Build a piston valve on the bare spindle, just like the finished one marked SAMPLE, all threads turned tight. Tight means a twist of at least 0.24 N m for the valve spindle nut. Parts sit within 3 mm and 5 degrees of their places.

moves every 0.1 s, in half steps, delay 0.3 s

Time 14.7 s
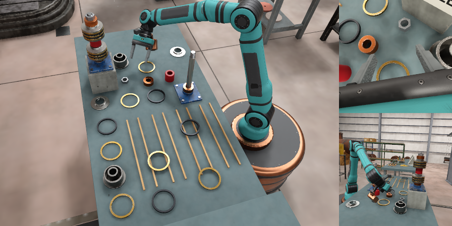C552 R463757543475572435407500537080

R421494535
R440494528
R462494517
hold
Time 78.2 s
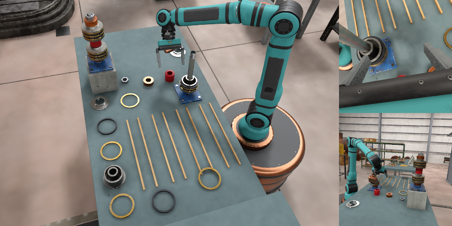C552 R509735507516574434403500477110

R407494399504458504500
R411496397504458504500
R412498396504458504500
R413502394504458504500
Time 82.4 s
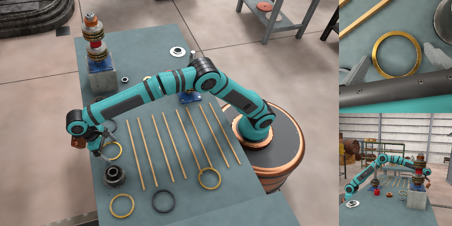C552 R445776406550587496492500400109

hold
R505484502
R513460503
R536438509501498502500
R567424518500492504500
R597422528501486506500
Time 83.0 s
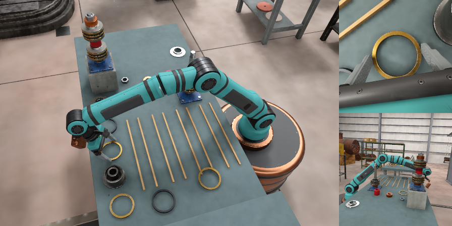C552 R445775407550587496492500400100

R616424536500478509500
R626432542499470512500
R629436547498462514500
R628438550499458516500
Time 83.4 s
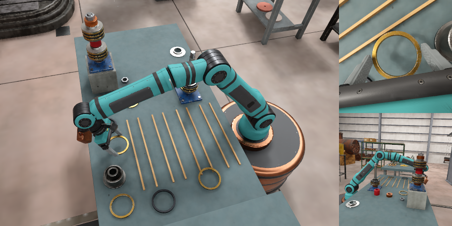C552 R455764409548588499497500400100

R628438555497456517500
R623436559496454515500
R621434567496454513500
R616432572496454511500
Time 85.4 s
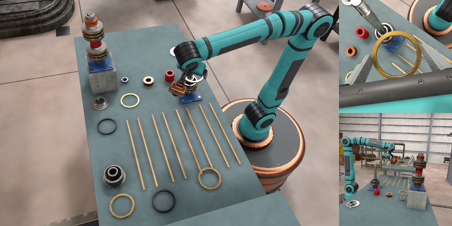C552 R536710473522583551592500461100

R486478623518484496500
R485528595
R488580557
R495618525
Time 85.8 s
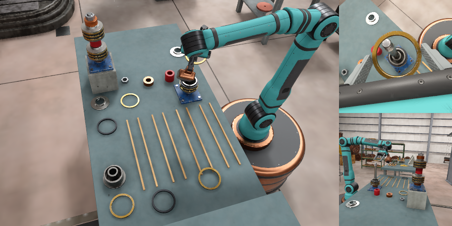C552 R538700494516573566597500476100

R497640508
R501644502
R503638501
R502628499
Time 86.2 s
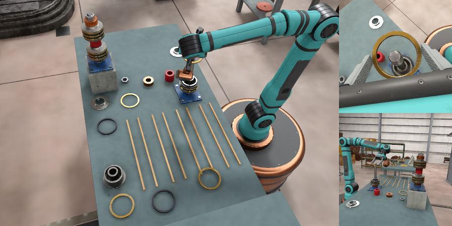C552 R536712503515571569598500479100

R502614499
R502596499
R502576499
R502556499
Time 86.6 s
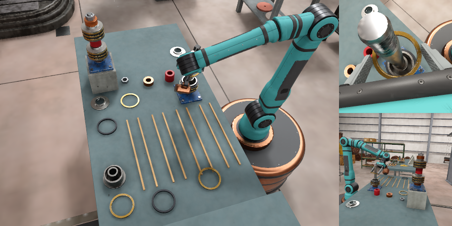C552 R536734503515570569598500479100

R502538499
R503524501
R503516501
hold
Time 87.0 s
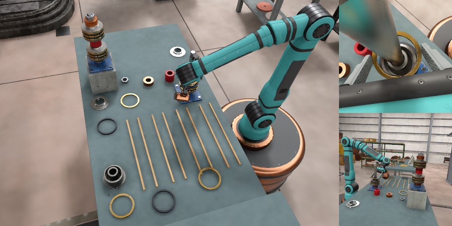C552 R536747503515571569598500479100

R502504499
hold
hold
hold
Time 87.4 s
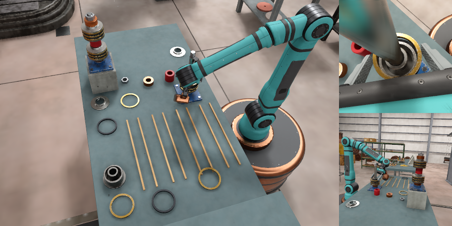C552 R536750503515571569598500479100

R502498495
R500500491
R500504491
R500510496
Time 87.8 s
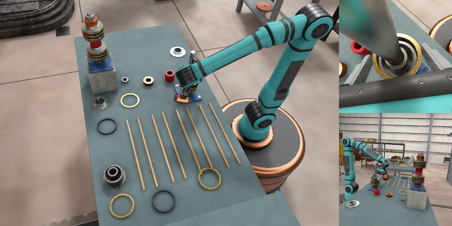C552 R536750503515571569598500479100

R502510499
hold
hold
hold
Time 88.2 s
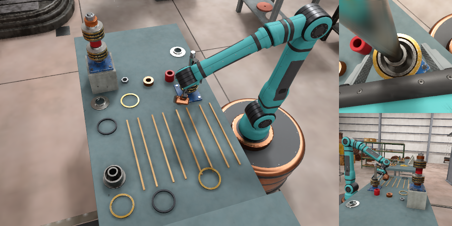C552 R536751502515571569598500479100

R502500499500500500511
hold
hold
hold
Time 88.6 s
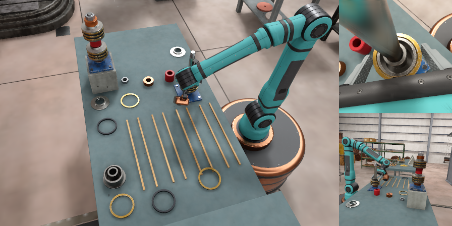C552 R536752502515571569598500479100

R500486491
R496468473
R481450453
R459438440498502501500
R427442452498508501500
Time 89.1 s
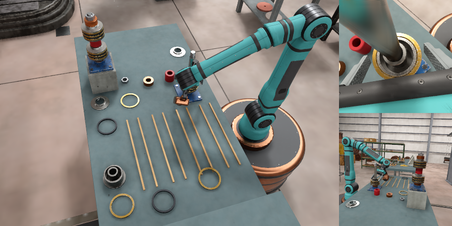C552 R536752502515571569598500479110

R398458479496518502500
R387480521494528501500
R393494563492536502500
R412500597491542504500
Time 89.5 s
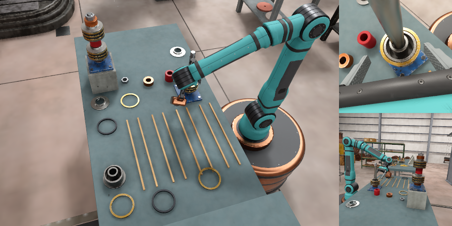C552 R530743494515571569598501478110

R437500621491546504500
R458500635492548506500
R472500641492548506500
R480500644493546508500
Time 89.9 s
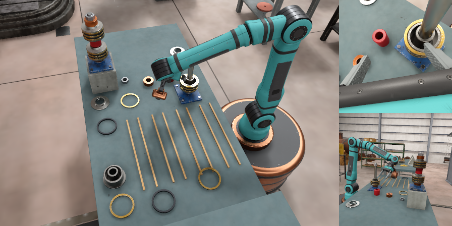C552 R513741500526574562592500461110

R487502643493546508500
R494506644493546508500
R500514643493548508500
R512524641494548510500
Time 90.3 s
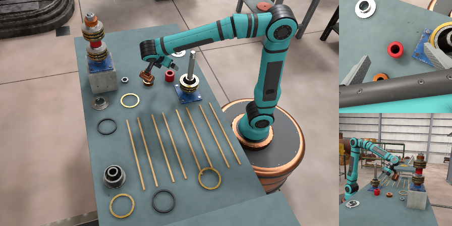C552 R507742522539578549579500438110

R521534637494548510500
R533544633496548511500
R541552627496546511500
R549560621498544510500
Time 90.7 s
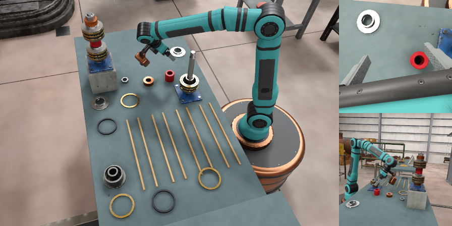C552 R506744545546582534560500420110

R555564615497542508500
R555564605497536508500
R552560595499528507500
R546554578500518504500
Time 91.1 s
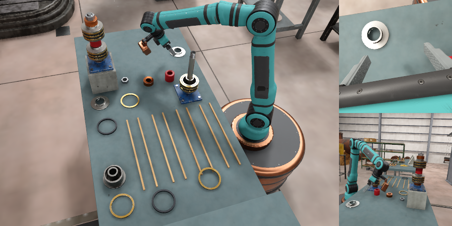C552 R512752565549585519537500407110

R541544564
R532534547501504502500
R521518528
hold
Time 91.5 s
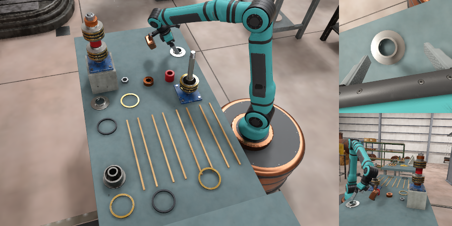C552 R520762581548587509519500402110

hold
hold
R502508499500500500470
R504516498
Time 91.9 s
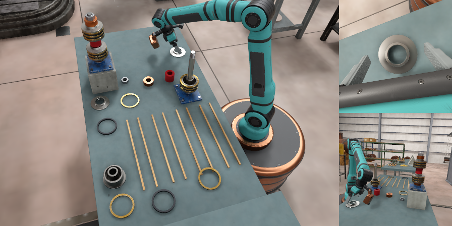C552 R524767587547588509518500402110

R504524498
R504526498
R502528499
R502526499
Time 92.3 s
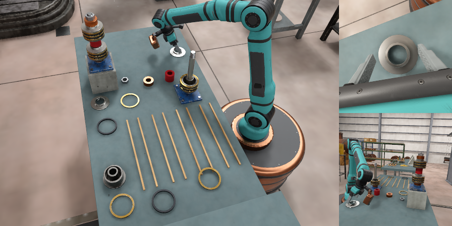C552 R524768587548588509518500402080

R502518499
hold
hold
hold
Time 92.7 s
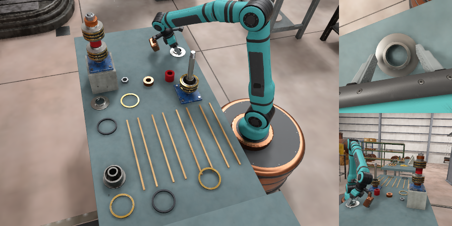C552 R524773587548587509518500402080

hold
R502498499500500500461
hold
hold
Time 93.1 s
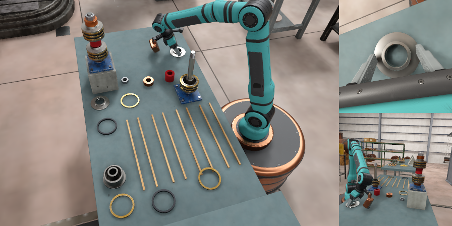C552 R524774587548588509518500402080

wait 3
R504482498
R503458496
R503424487499504503500
R504394476500510509500
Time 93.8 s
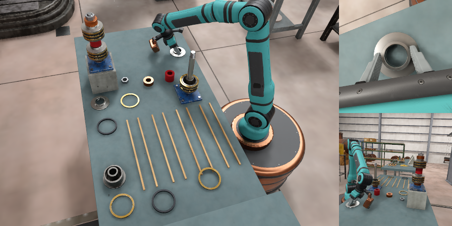C552 R524774587548587509518500402058

R504376464498518514500
R504372458497528521500
R503378456497534526500
R503386456499538530500
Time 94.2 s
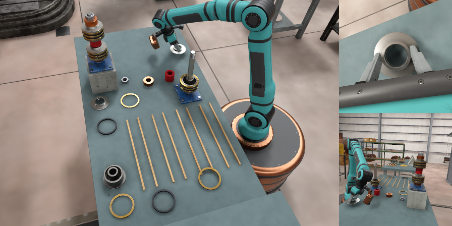C552 R524766586546588508516500401058

R503390456501540529500
R503392456503542528500
R503390456504544525500
R504388453505544524500
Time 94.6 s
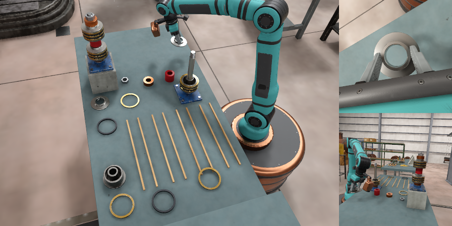C552 R524747579535594500499500400058

R504384451505546520500
R509382446505546515500
R509380442503548510500
R511380437503548505500
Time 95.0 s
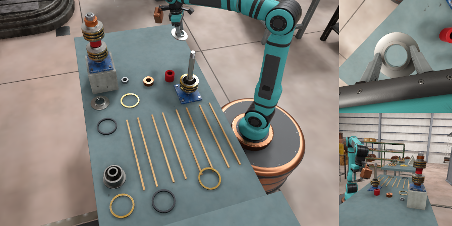C552 R524730572521598495476500403058

R513386428498550501500
R517394418496550496500
R520414405491548491500
R524438392489546487500
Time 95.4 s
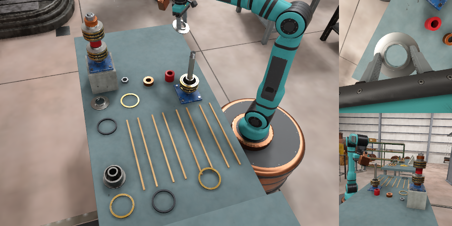C552 R525712564512599494451500413058

R524464383486544485500
R525482380481544485500
R525492380479542484500
R524498383474542484500
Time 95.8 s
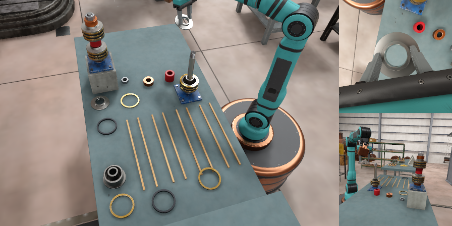C552 R527697550513598487430500429058

R522502379474540484500
R523504377472538485500
R523506377476532487500
R522508384480526492500
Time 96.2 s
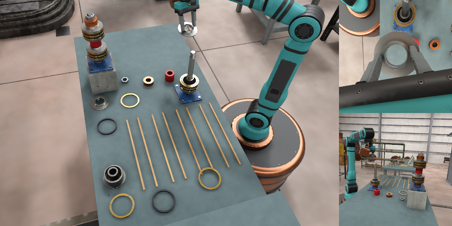C552 R531696531516595473415500448056

R521508398487516496500
R516508416490510498500
R512504438
R509502464
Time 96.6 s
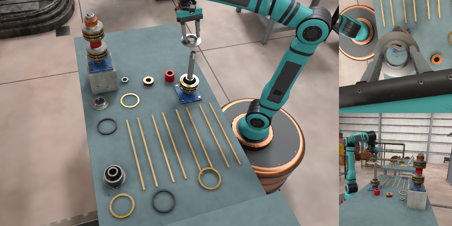C552 R534697512516589458406501465056

hold
hold
hold
hold
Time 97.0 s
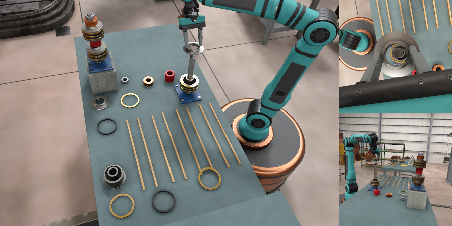C552 R536698500515588454405500469056

R503512501
R503526501
R503544501500502500500
R503554501
R503564501
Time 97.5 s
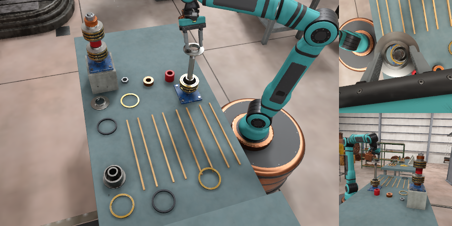C552 R536699500515587454405500469056

R503574501497500499500
R501588502491500496500
R501600502484500495500
R501612502481500494500
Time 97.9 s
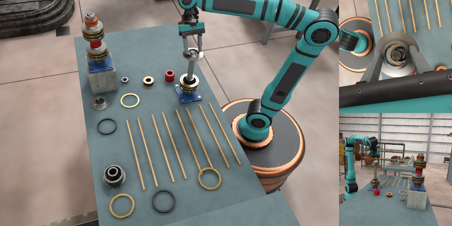C552 R536707500515587454405500470056

R501614502481500494500
R501606502479500495500
R502592504479500493500
R504574503481500494500
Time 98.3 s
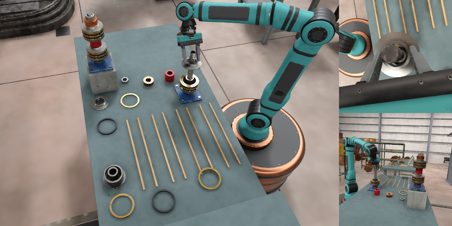C552 R536723500517584448405500470056

R503560501487500496500
R504546498
R504536496
R504528496
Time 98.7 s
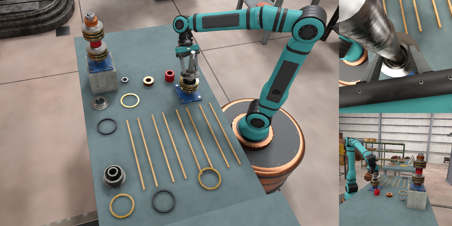C552 R536739500520576438405500470056

R504520494
R503514496
hold
hold
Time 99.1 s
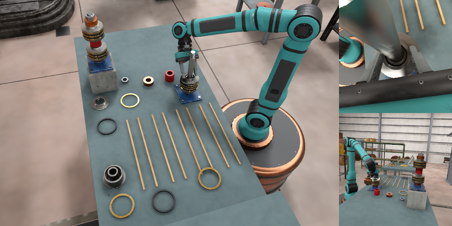C552 R536746500520574436405500469056

R502496499
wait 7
R502496499500500500523
R502498499
hold
